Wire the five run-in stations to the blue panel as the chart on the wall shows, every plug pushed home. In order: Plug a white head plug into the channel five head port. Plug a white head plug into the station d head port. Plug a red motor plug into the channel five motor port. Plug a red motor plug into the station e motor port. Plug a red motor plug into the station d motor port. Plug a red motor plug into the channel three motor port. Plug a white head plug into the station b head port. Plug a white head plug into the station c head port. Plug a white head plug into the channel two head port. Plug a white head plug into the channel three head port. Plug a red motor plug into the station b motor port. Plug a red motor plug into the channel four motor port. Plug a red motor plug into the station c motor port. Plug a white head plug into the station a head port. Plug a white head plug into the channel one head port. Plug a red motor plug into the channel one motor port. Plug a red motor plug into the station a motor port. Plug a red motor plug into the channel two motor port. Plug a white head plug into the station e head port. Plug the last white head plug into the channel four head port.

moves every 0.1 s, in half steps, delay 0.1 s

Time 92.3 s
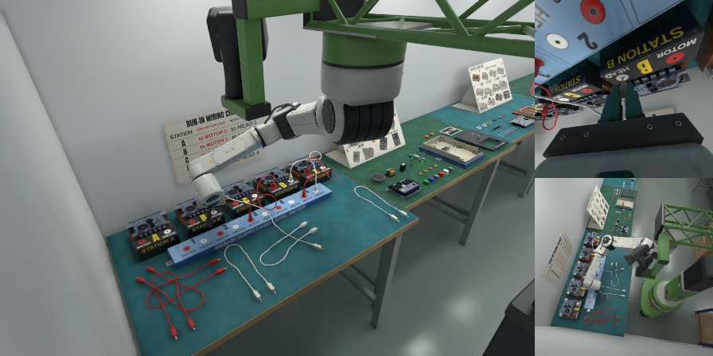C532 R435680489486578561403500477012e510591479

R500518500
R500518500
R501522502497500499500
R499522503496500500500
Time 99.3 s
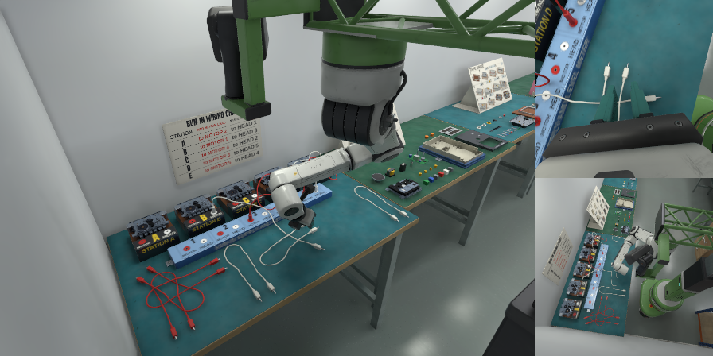C532 R524685465536579550581500441026e575609464

R514526497510534492500e457516510
R508516499506522493500e467506510
R504508499501512497500e479496512
Re488492513
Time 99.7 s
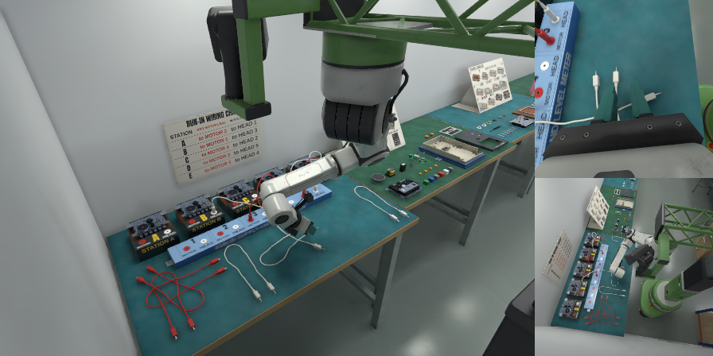C532 R526689464548575545568500427026e568610466

hold
hold
hold
R500500504e496492506
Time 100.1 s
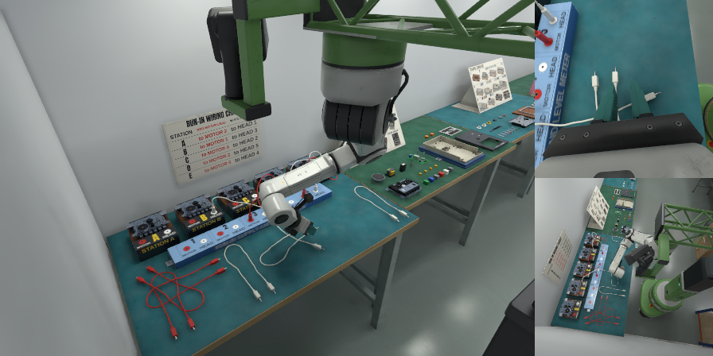C532 R526689464548575545568500427026e567610467

R497502514e490484514
R493506532499500503500e487474524
R489510551496500506500
R486514565494500507500
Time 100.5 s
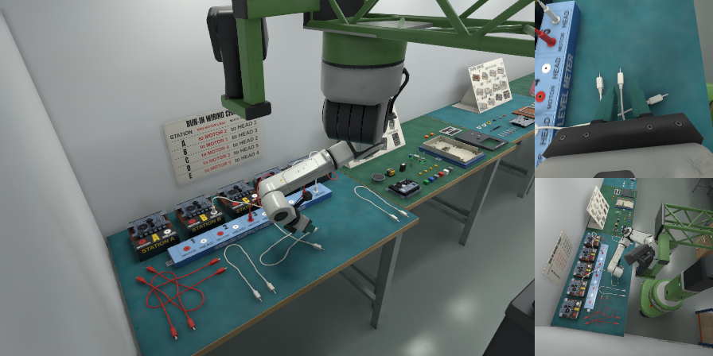C532 R524691471547576544568500427026e565605471

R485518569494502507500
R489522557
R493524539497500503500
R496524518
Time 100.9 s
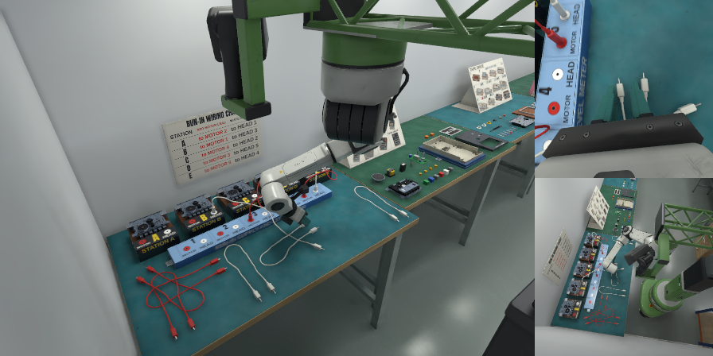C532 R522695483545579541568500426026e565604472

R498522507
R498516501
R499508498
hold
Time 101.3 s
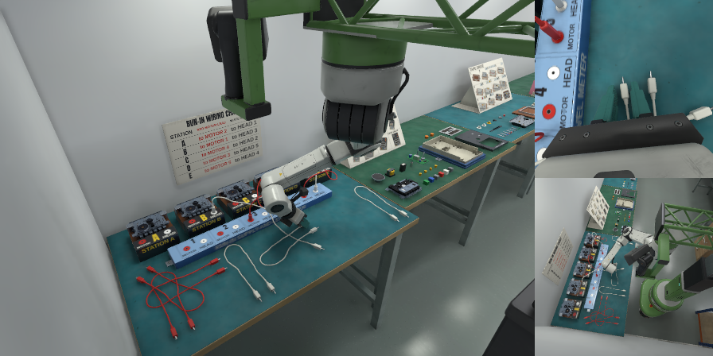C532 R521699484544580541568500427026e564606471

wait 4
R500500500500500500474
hold
hold
hold
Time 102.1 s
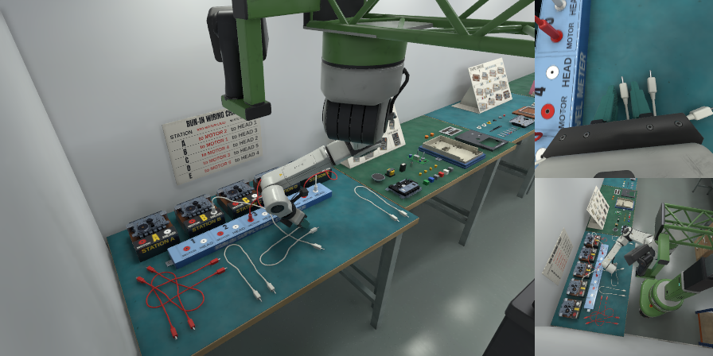C532 R521699484544580541568500427019e564606471

hold
hold
R501498502
R501496504
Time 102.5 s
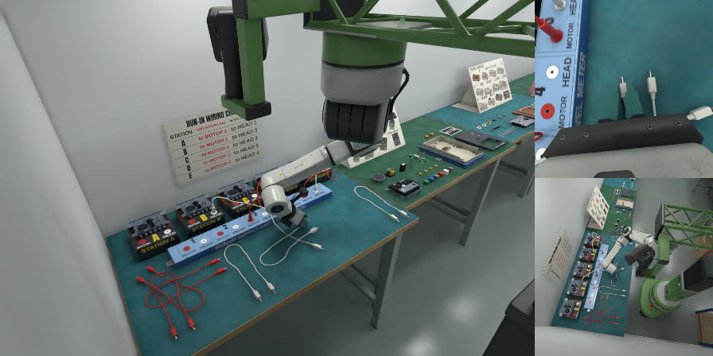C532 R521699484544580541568500427012e564606471

R507492514500496500500
R513486529500488500500
R520480544500480500500
R524472553500476500500
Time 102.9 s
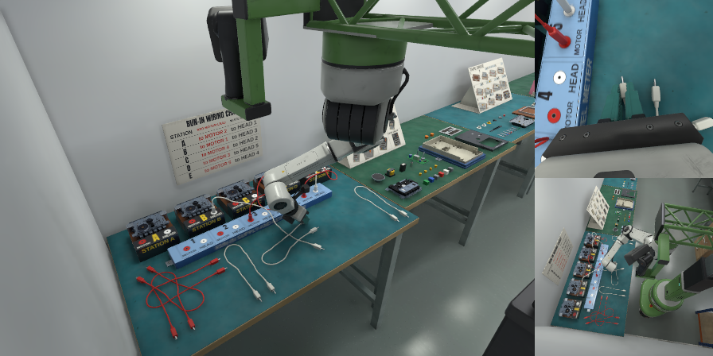C532 R524696490541580545574500432012e567601474

R519456546495480504500
R510434528489492510500
R503414514480506516500
R496400508472518523500
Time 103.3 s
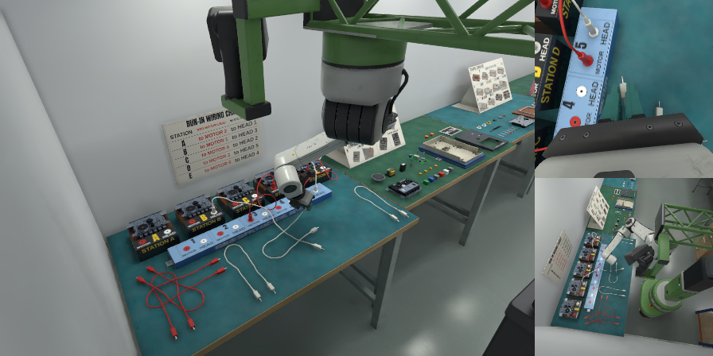C532 R527683496532585541578500437012e577587476

R493394505466524530500
R491392503464526535500
R477402508465526538500
R459424515466528540500
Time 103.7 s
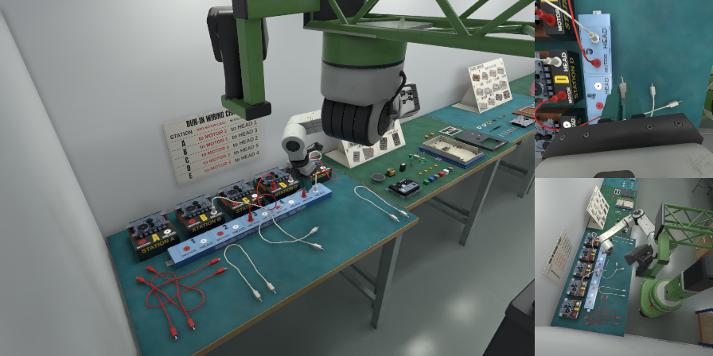C532 R524661498515598513565500424012e591576471

R435452522468528541500
R412478528469528543500
R399492533472526546500
R394498537477526547500
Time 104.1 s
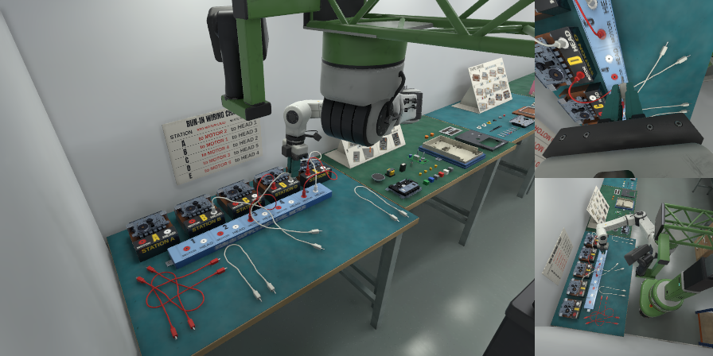C532 R507654503484598491549500413012e589584470

R396506536479528546500
R403516531479528548500
R422534525482528549500
R447560517486528548500
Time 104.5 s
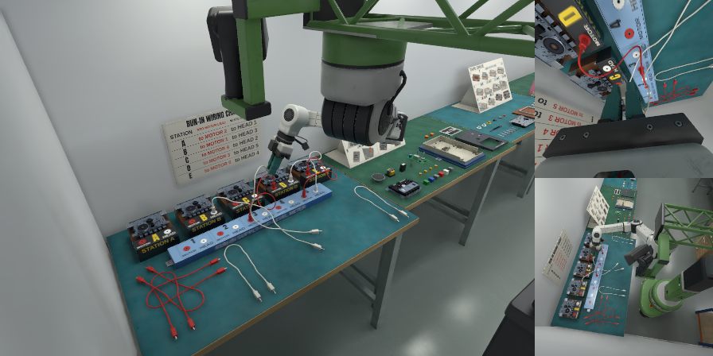C532 R487657510449584483531500405012e580600467

R467580510491524544500
R484588504493520534500
R492578501496514523500
R490556502498506511500
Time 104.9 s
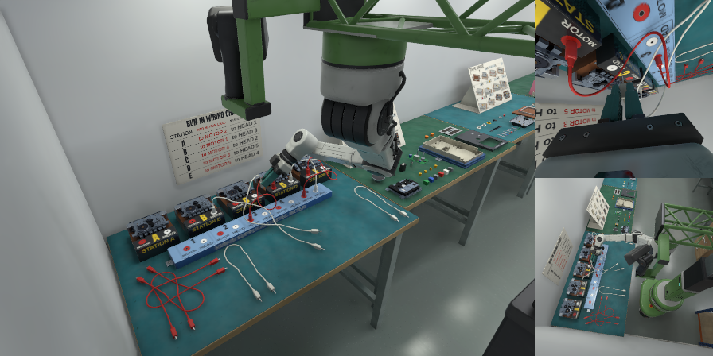C532 R483674512427567487517500401012e575619455

R483534506
R474516512500502500500
R469506514
R471500513
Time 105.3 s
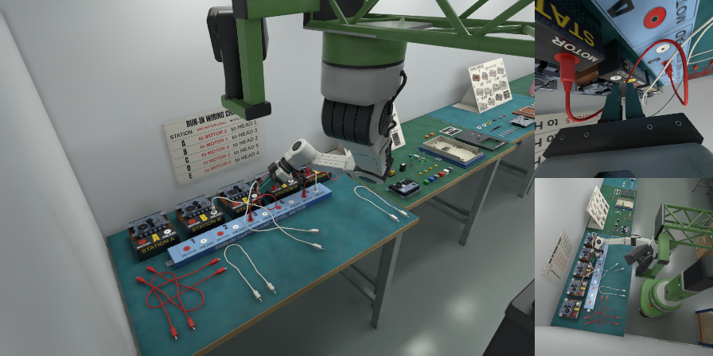C532 R478679514426566488516500401012e569620457

R478498510
R488498507
hold
hold
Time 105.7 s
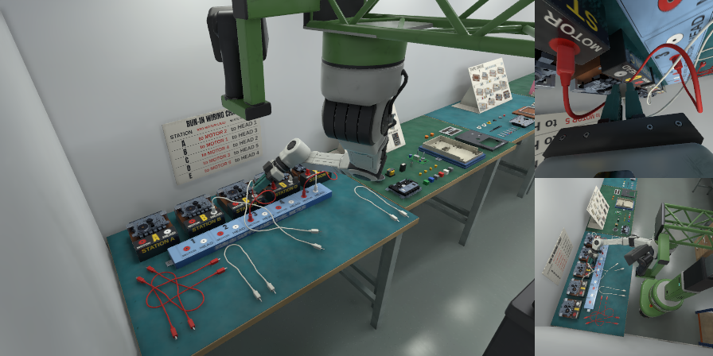C532 R475678516426566488516500401012e566620459

R500500500
hold
R500500500
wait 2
R500502500
R499506503
R499510503
R500514500
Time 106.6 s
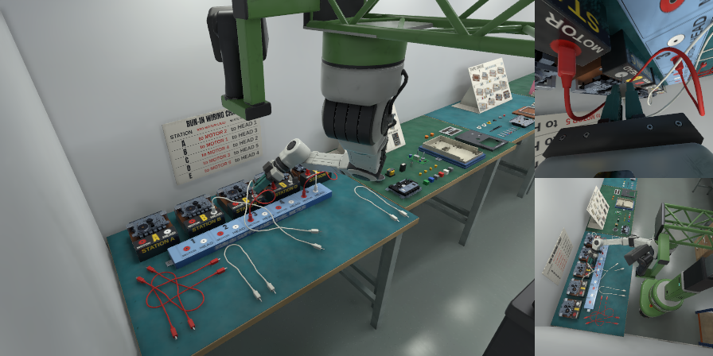C532 R475680516426566488516500401012e565620459

R499518498
R500522500
R497524499500500496500
R497524499502500493500
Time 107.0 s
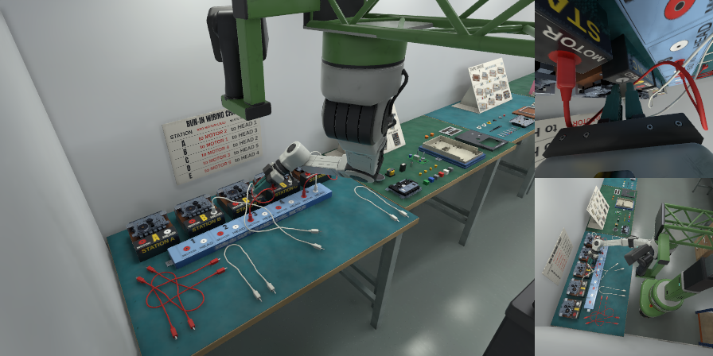C532 R474682516425565488516500401012e564621459

hold
hold
R500508500499500498500
R500504500500500500500
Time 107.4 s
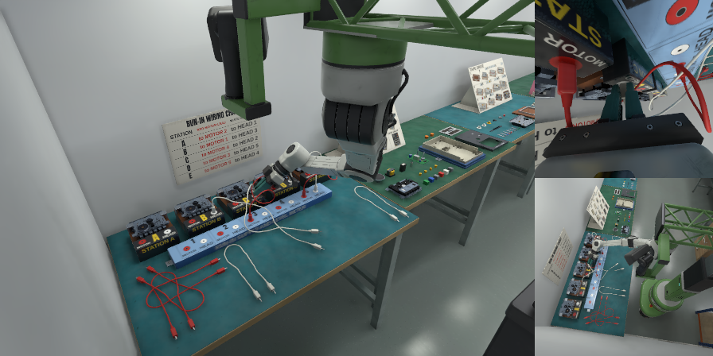C532 R474683516426567488516500401012e563621459

R502502499
R500502500500500500500
hold
hold
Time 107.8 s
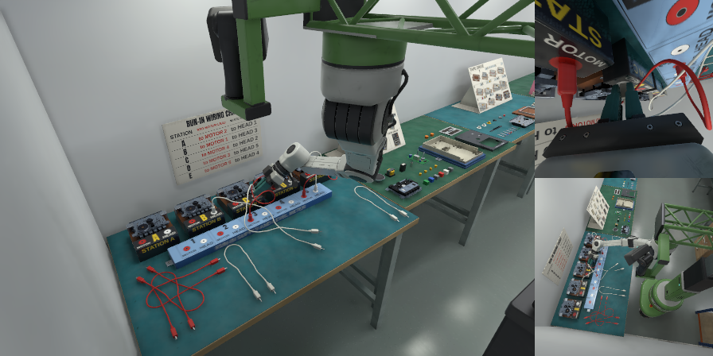C532 R474683516426566488516500401012e563621459

R500502500500500500510
R500502500500500500506
hold
hold
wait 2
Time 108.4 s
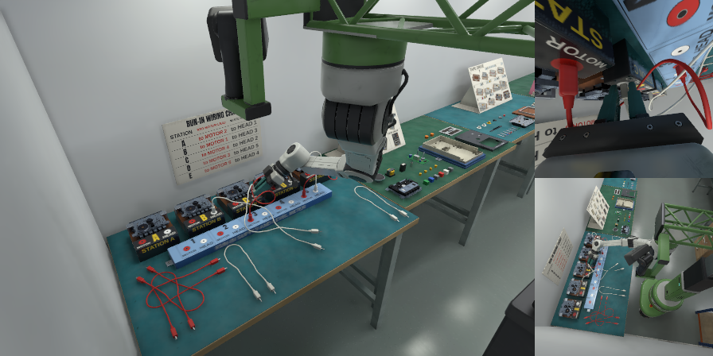C532 R474684516426566488516500401018e563621459

R500500500500500500508
R504496499
R509488501
R523470504
R539452507
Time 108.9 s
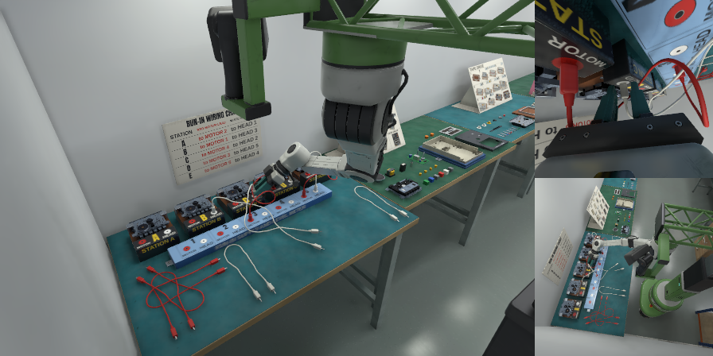C532 R476682517426566488516500401026e566620458

R552436509
R561428510
R565424508
R564424506499500498500
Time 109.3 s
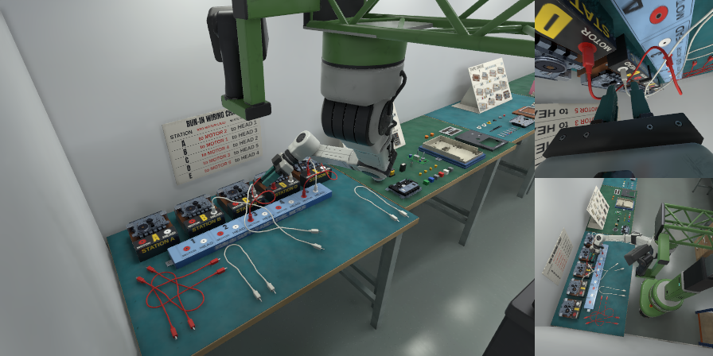C532 R487668518426566488516501401026e578614457

R564430496500502489500e558466489
R565442480503504480500
R567464461505506466500
R567482445504508454500
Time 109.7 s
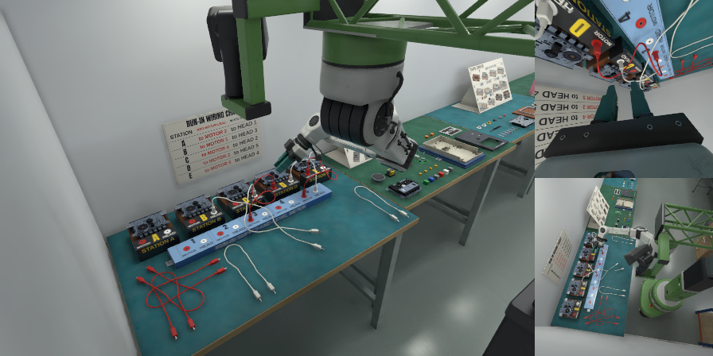C532 R501655516434574491514501401026e592606455

R568494437504510447500
R567502433503510445500
R560518437503510444500e523438517
R553534447501510444500
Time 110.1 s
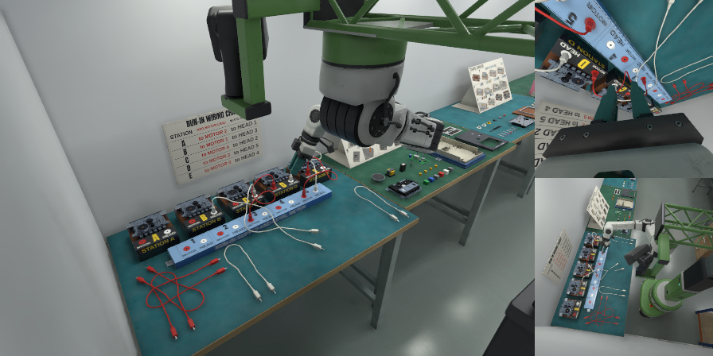C532 R516654503466594498506500400026e602591455

R541556460501510444500
R531576469500510442500
R526588473500510442500
R525590476498510443500
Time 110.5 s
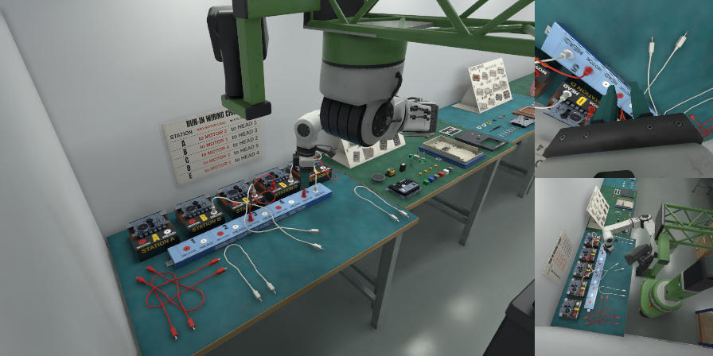C532 R524667494506600500498500400026e592588466

R523588477497510446500
R520582478496510448500
R515564482496508461500
R510542488499504473500
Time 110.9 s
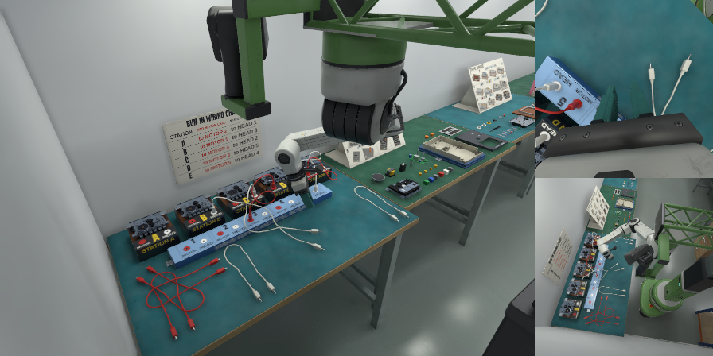C532 R529685490543590496491500400026e573595474

R506522493499502485500
R501508497
hold
hold
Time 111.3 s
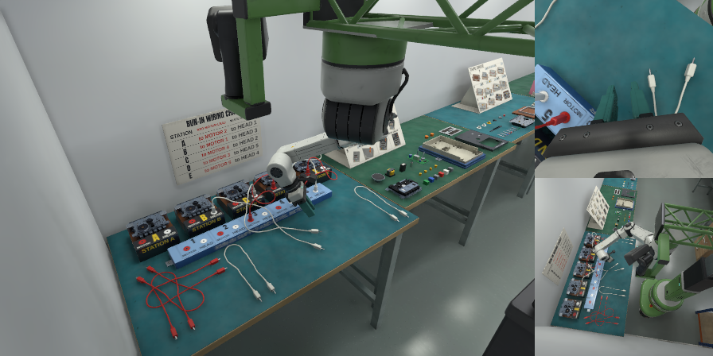C532 R530690489551586494489500401026e569597474

hold
R500500496
R500502489501500502500
R501506474501502504500
R502512459500502506500
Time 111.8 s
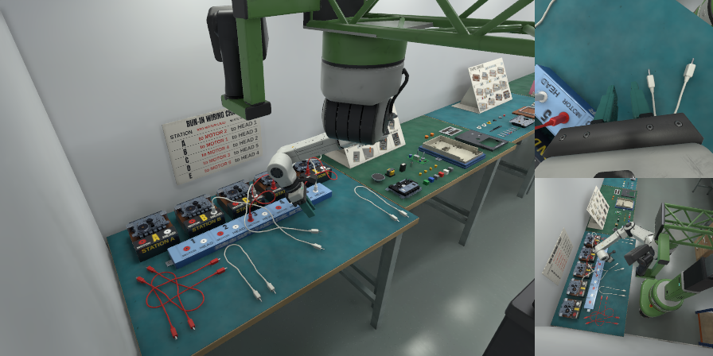C532 R530690487550586495489500401026e571598473

R504518447501502508500
R505522445501502508500e533530467
R503524456500502506500e526536465
R501526474e513530472
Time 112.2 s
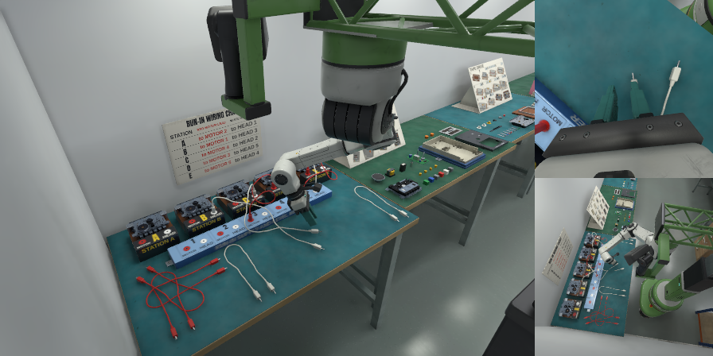C532 R531694476545589494487500401026e577603467

R500524489501502502500e503524480
R500520496e502522482
R500512500500500500500e503520484
R500506500e501516487
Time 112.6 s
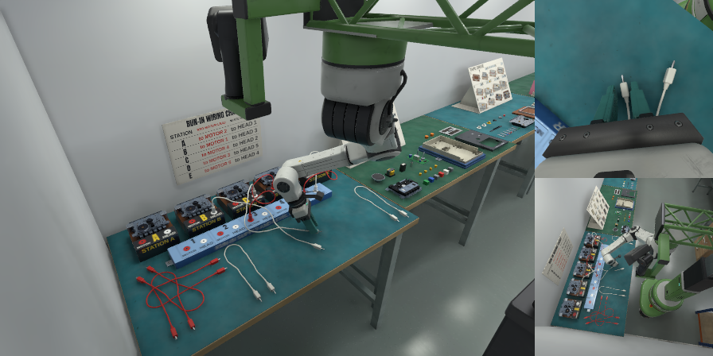C532 R531699474544590494486500401026e577608463

Re501510491
hold
hold
hold
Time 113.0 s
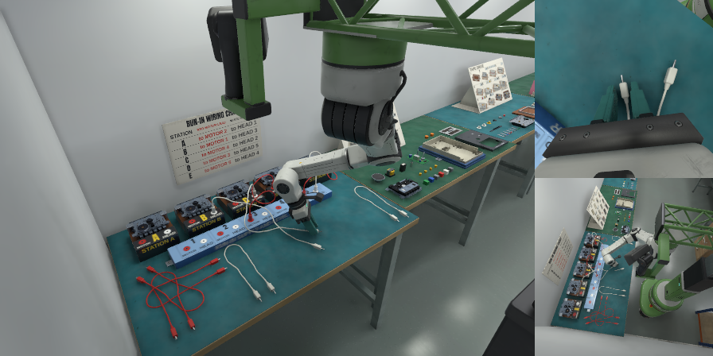C532 R531699474544590494487500401026e578610462

hold
R500500500500500500474
hold
hold
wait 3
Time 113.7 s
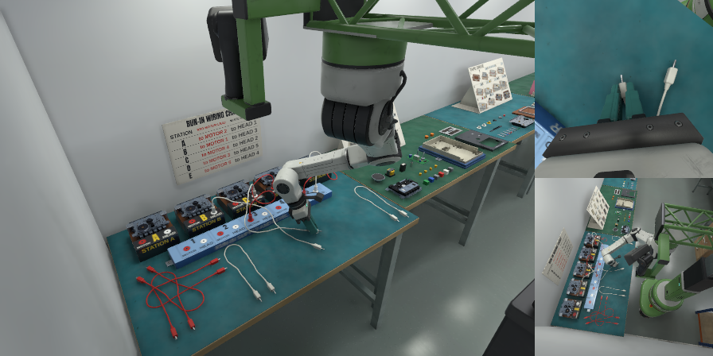C532 R531699474544590494487500401012e578610462

R500496500
R500492500
R497478499501500502500
R493458498500502506500
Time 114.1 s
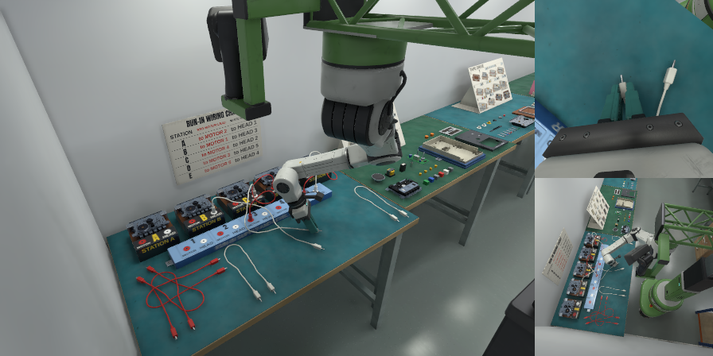C532 R531697474544590494487500401012e578609462

R483432500502504516500
R470410500503506526500
R457396499505506537500
R449390500508508544500e558484466
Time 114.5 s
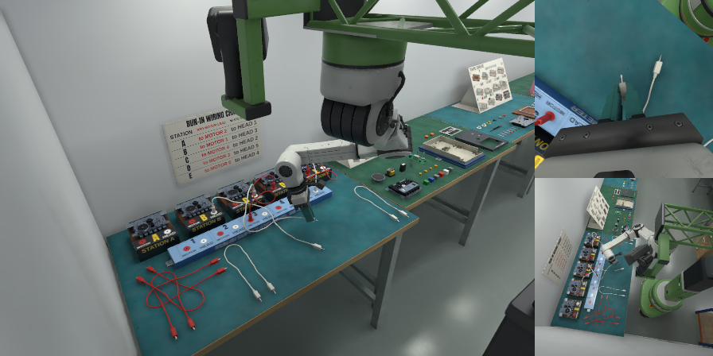C532 R524680474526596496483500401012e588602461

R442392500509510548500e550506452
R436398500509510548500e536522448
R422416501512510549500e512542451
R405444503512510549500e488562451
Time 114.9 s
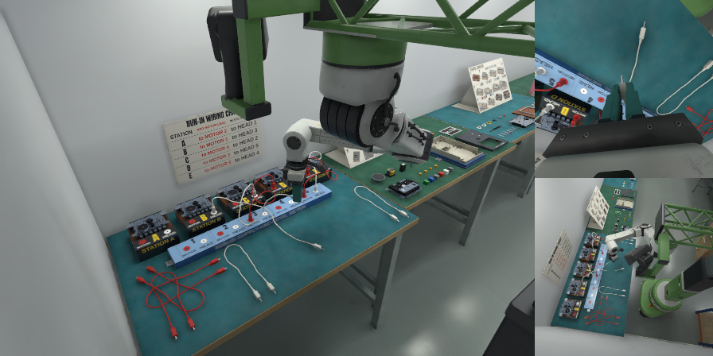C532 R511658474492600502476500403012e595606451

R389470500512510549500e465582447
R379488500513508548500e440606428
R373498502515510548500e416622405
R370500501515510548500e399618388
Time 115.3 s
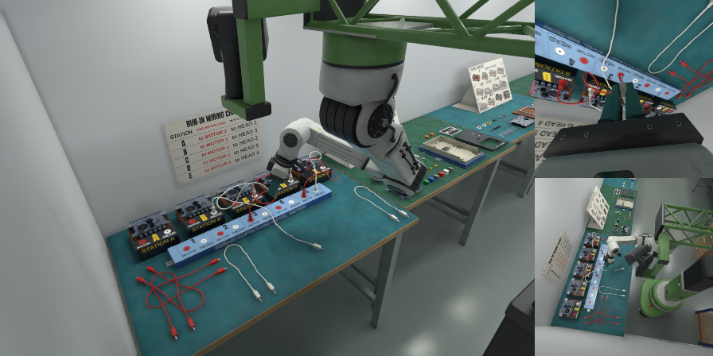C532 R486655474459590513470500405012e583627436

R379508502517510547500e405596381
R392524501519510546500e444558401
R416546503519510546500e493522430
R447572500518508542500e520506433
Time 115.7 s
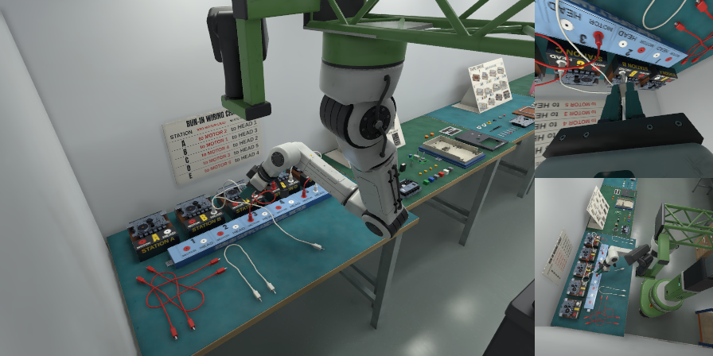C532 R464660475433569527463500407012e571640417

R471588498516506539500e521502437
R482594498514506533500e521496469
R487592500510506526500
R492572503506504515500
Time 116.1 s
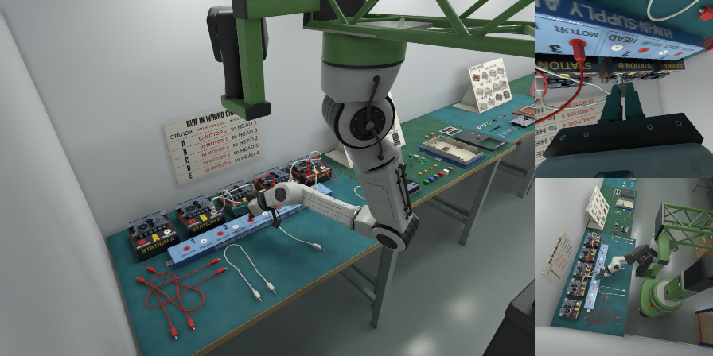C532 R459678475420548536459500409012e575640410

R495550504505502507500
R494526502
R498512501
R500504500
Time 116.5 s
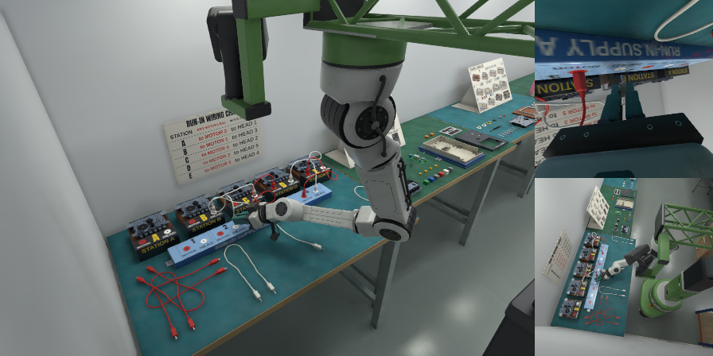C532 R458684476419545538458500409012e576639415

hold
hold
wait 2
R498504501
R498510501
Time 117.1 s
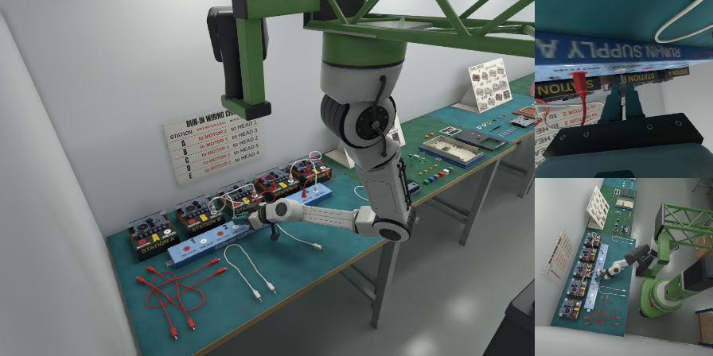C532 R458685476419545538458500409012e576639415

R500514500
R500516500
R498518501
R497520499499500498500
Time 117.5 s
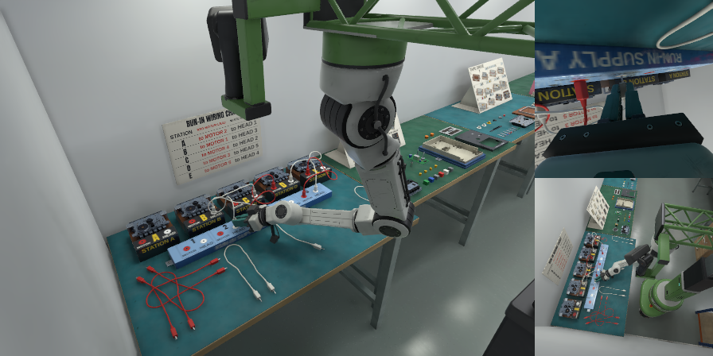C532 R457688476419544538458500409012e576638419

R497522499499500496500
R496522501498500494500
R496522501
hold
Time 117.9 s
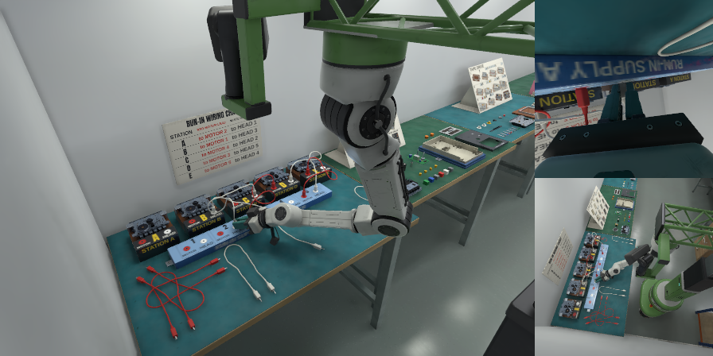C532 R457690476419545538458500409012e575638419

R499506498499500498500
R501502497500500500500
R501500497
hold
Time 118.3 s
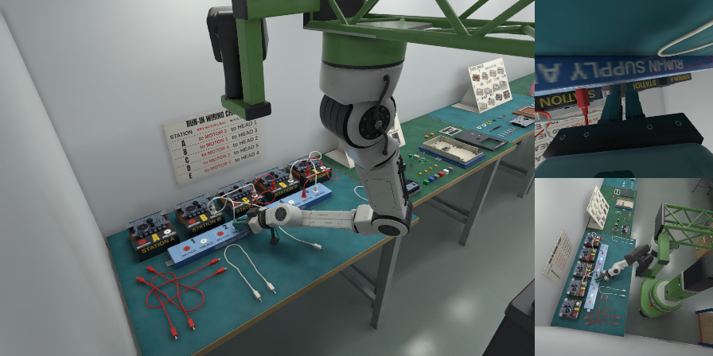C532 R457690476419545538457500410012e575638419

hold
R499500498500500500514
hold
hold
hold
